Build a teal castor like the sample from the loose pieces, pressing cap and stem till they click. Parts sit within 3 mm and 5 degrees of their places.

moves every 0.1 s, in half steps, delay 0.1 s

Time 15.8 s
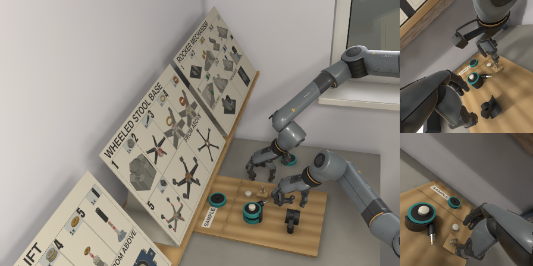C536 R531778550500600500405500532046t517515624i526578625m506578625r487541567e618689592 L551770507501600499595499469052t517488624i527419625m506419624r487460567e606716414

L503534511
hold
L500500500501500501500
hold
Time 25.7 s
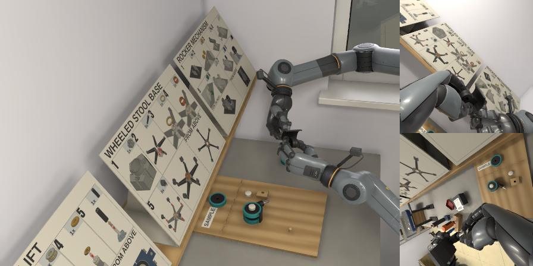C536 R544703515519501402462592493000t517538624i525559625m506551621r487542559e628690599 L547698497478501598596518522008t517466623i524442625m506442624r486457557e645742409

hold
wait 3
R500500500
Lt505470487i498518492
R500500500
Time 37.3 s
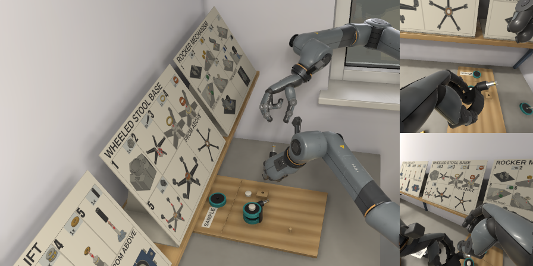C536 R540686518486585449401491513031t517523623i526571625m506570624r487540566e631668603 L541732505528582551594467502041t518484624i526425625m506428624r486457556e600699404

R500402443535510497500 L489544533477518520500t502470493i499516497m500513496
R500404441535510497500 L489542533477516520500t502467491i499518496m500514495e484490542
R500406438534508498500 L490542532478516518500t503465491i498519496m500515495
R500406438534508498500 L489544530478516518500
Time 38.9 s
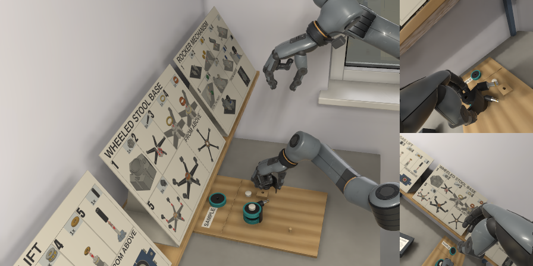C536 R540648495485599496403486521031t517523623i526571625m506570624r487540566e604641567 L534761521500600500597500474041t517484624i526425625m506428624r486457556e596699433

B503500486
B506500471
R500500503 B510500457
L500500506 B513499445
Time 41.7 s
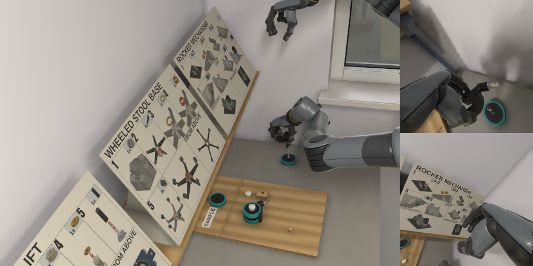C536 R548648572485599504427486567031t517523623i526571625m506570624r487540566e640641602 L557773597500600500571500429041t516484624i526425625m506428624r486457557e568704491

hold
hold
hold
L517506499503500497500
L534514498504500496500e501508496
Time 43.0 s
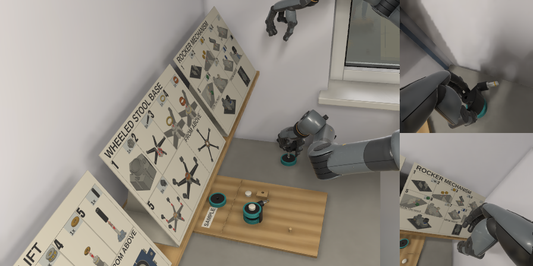C536 R548648572485599504427486567031t517523623i526571625m506570624r487540566e640641602 L565785597505600504571499429041t517484623i526425625m506428624r486457557e573711490

L500510500
L501512499
L500508500
L500502500
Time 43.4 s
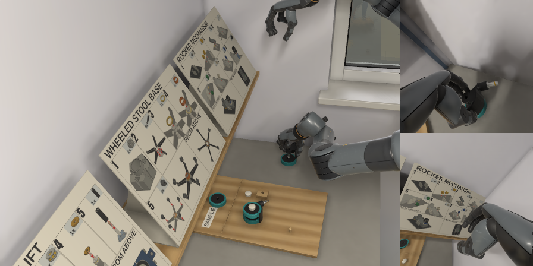C536 R548648572485599504427486567031t517523623i526571625m506570624r487540566e640641602 L565787597505600503571499429041t517484623i526425625m506428624r486457557e574712491

hold
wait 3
L499498499
hold
hold
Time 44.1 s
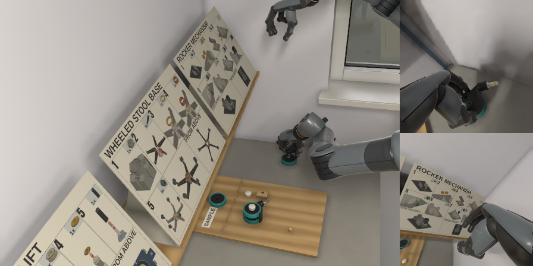C536 R548648572485599504427486567031t517523623i526571625m506570624r487540566e640641602 L565787597505600504571499429041t517484623i526425625m506428624r486457557e574712490

hold
L500512500
L500526500
L500532500
L500526500
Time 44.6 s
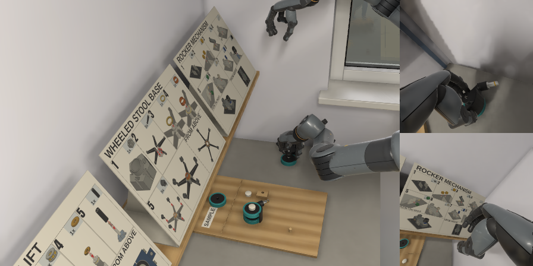C536 R548648572485599504427486567031t517523623i526571625m506570624r487540566e640641602 L565791597505600503571499429041t517484623i526425625m506428624r486457557e576714491

L501516499t502475495m500511496
hold
hold
hold
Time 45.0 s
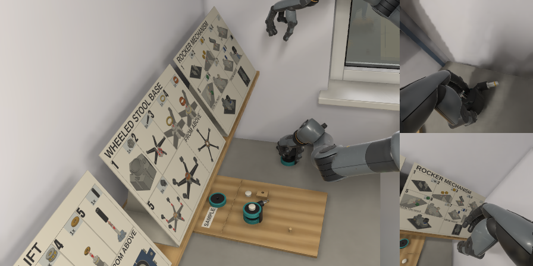C536 R548648572485599504427486567031t517523623i526571625m506570624r487540566e640641602 L565794597505600504571499429041t517484623i526425625m506428624r486457557e577715492

L500498500t501487498i500507499m500506498
L500496500500502500500t500499500i500500501m500500501
Lt500501500i500499500m500499500
Lt500501500i500499500m500498500
L500500500t500501499i500498499m500498499
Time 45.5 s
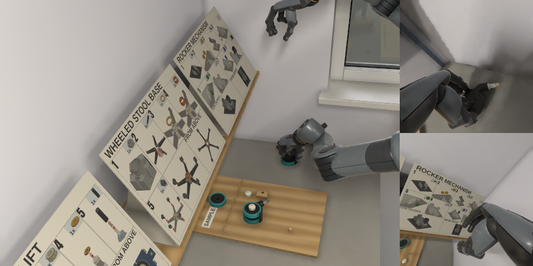C536 R548648572485599504427486567031t517523623i526571625m506570624r487540566e640641602 L565794597505600503570499429045t517487624i526423625m506427624r486457557e577715492

L500496500t500502500i500498500m500497500
L500476500t500507500i501492499m500491500r500502504e486486498
L497456497500498500500t500511500i501488499m500486500r500503506e475478491
L484450488500496500500t500514500i501485500m500482500r500502507e469478483
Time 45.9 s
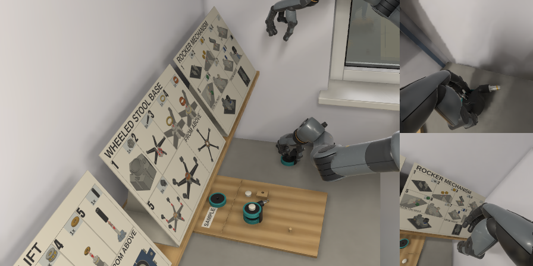C536 R548648572485599504427486567031t517523623i526571625m506570624r487540566e640641602 L565790597505600504570499429056t517491623i527417625m506420624r487458559e574712491

L465452479t500514500i501486500m500482500r500501505
L442470463499498501500t500513499i501487499m500485500r500500504
L422488449m500491500
L415500442i500496500
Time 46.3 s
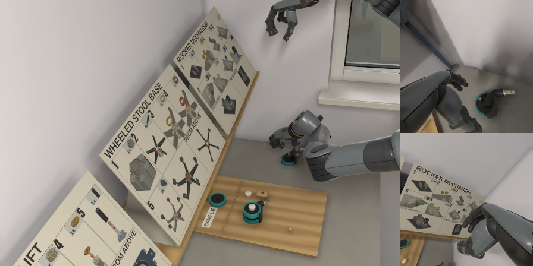C536 R548648572485599504427486567031t517523623i526571625m506570624r487540566e640641602 L555782590504600503572500430094t517509623i529399624m506398624r487460566e566709482

L414508441499502501500i500498500e468484449
L416512440
L415512442499504501500
L415514439499506501500
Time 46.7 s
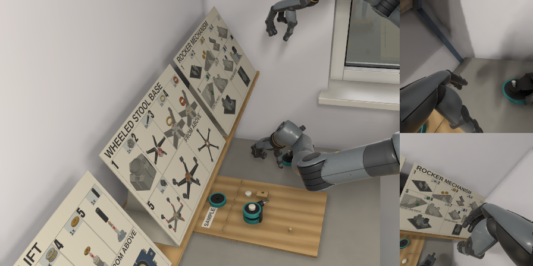C536 R548648572485599504427486567031t517523623i526571625m506570624r487540566e640641602 L536784577503600503571500429096t517511622i529399625m506396624r487460566e560706471

L415514439499506501500
L416512440499506501500e483480471
L415510439499508501500
L414506441499510501500
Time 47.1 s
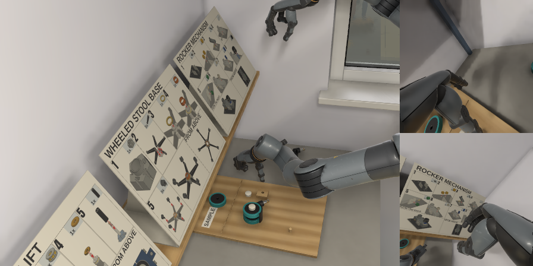C536 R548648572485599504427486567031t517523623i526571625m506570624r487540566e640641602 L517786564502600502567500426096t517511622i529399625m506396624r487460566e557703464

L415502442499512501500
L415496442499514501500
L415492445499514501500
L428496457499512501500
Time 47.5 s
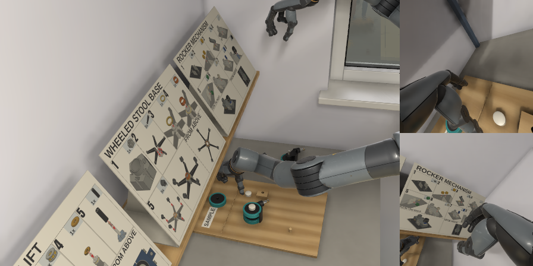C536 R548648572485599504427486567031t517523623i526571625m506570624r487540566e640641602 L498787550501600501559500419096t517511622i529399625m506396624r487460566e554697463

L452500473499508501500
L477502487499504501500
Le500496508
hold
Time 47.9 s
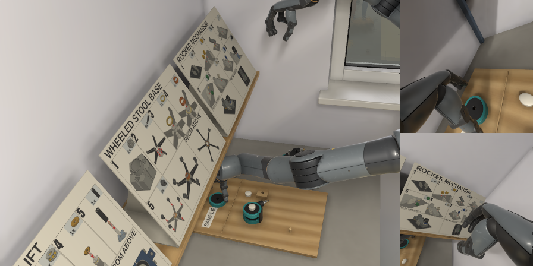C536 R548648572485599504427486567031t517523623i526571625m506570624r487540566e640641602 L489787545500600500555500416096t517511622i529399625m506396624r487460566e554696466

L500498500500500500500
hold
hold
L500522497t500493501i500501499m500503500
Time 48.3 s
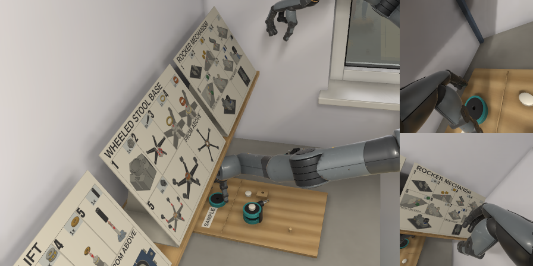C536 R548648572485599504427486567031t517523623i526571625m506570624r487540566e640641602 L489787545500600500555500416096t517511622i529399625m506396624r487460566e554696467

L498542493499502501500t500491501i500503499m500505500
L500546494t500492501i500502499m500505500
L499536499t500495500m500505500
L500522500t500495500i500503499m500505500
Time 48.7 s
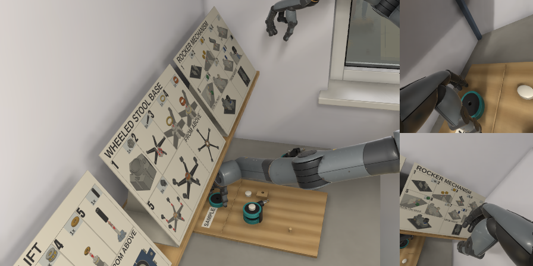C536 R548648572485599504427486567031t517523623i526571625m506570624r487540566e640641602 L489795544500600500554500416083t517502624i528403625m506401624r487460566e558703472

L500506500t500496500i500505500m500505500
L501502499t500495500i499506500m500506500
Lt500495500i499506500
Lt500495500i499506500m500505500
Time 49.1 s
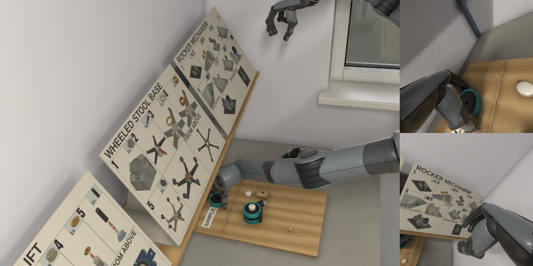C536 R548648572485599504427486567031t517523623i526571625m506570624r487540566e640641602 L489796544500600500554500416073t517498624i528409625m506407624r487460566e559703473

Lt500495500i499506500m500505500
Lt500495500i499506500m500505500
Lt500495500i499505500m500505500
Lt500494500i500505500m500505500
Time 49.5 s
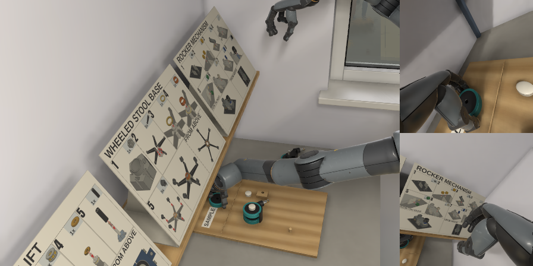C536 R548648572485599504427486567031t517523623i526571625m506570624r487540566e640641602 L489796544500600500554500416064t517495623i527417625m506412624r487460566e559703473

Lt500499500i500501500m500505500
Lm500505500
Lm500505500
Lm500505500
Lm500505500
Lt501486500i500506500r500500499
Lt501473498i499512499m500510498r500500497
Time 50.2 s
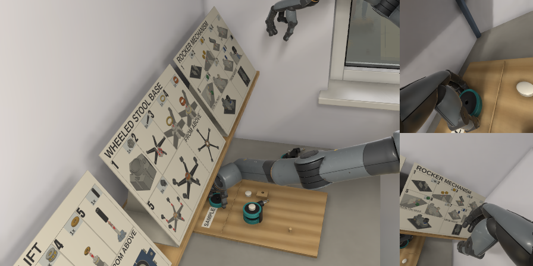C536 R548648572485599504427486567031t517523623i526571625m506570624r487540566e640641602 L489796544500600500554500416060t517494623i527418625m506418624r487460566e559703473

Lt502462494i499518498m500516497
Lt502464494m500516496r500500497
L500498503t503464493i499518497m500517496r500500497
L503478506500504500500t503464493r500500497
